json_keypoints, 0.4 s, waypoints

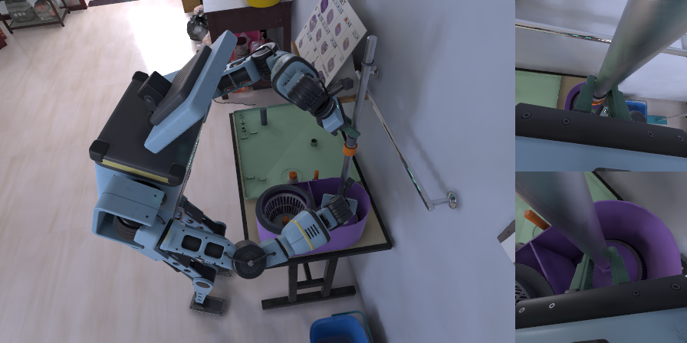R 626 53 907, 10 70 -70, 99 -15 0, 24. L 629 60 1245, 69 13 -71, 19 -98 1, 20. Base. Camera 511 -683 1959, -15 62 -77, 99 14 -7
{"right": {"points": [613.9, -31.3, 992.0, 604.6, 56.3, 907.6, 648.0, 49.7, 907.4]}, "left": {"points": [546.9, 44.4, 1330.8, 633.2, 40.1, 1245.1, 625.7, 79.3, 1244.9]}, "base": [0.0, 0.0, 0.000]}

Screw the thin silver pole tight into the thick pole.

{"right": {"points": [614.2, -31.3, 991.6, 616.2, 54.6, 907.2, 636.6, 51.5, 907.1]}, "left": {"points": [557.7, 106.3, 1330.6, 623.5, 52.9, 1245.1, 634.1, 69.9, 1244.9]}, "base": [-0.1, 0.0, 0.000]}
